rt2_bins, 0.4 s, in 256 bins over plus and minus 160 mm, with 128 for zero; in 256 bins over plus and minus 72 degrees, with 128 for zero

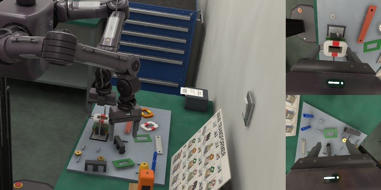R 497 -205 147, 0 0 -100, -86 -50 0, 83. L 376 6 85, 0 0 -100, 100 1 0, 88. Base. Camera 618 -1462 975, -5 89 -46, 99 11 12

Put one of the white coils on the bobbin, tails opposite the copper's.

0 128 128 128 128 128 128 62 128 128 117 127 128 128 70 128 128 128
